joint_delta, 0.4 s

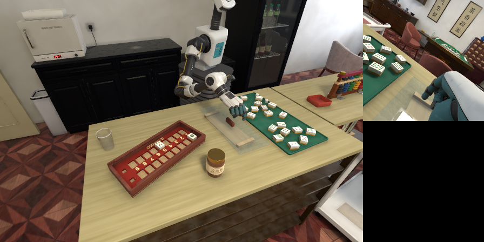R joints 33 41 107 36 -70 21, 610 -403 83, 33 9 -94, 94 -12 32, 27, tips 15 17 124, 15 76 125, 7 43 74, -10 40 66, -22 39 60. Torso joints 203. Base. Camera 1004 -1081 611, -63 50 -60, 64 77 -3

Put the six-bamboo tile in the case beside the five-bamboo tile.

R501366630410304609501t500500500i500501500m500500500r500500499l500500500 B500500500
